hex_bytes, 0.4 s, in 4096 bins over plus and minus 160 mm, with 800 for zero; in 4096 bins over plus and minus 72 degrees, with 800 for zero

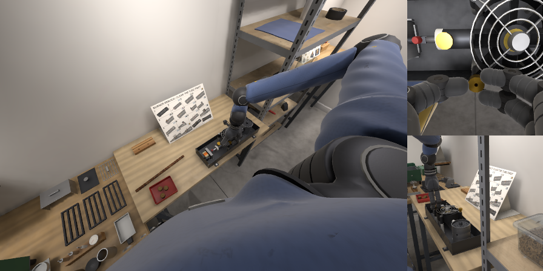R 169 762 470, -1 100 0, 84 0 54, 12, tips 0 -20 159, 15 15 160, -15 15 160. Base. Head -24 55. Camera 1714, 0 82 57, 100 0 0

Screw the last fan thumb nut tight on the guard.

800800800800800800F168008287F38008027F78007DE7EB800800800800800
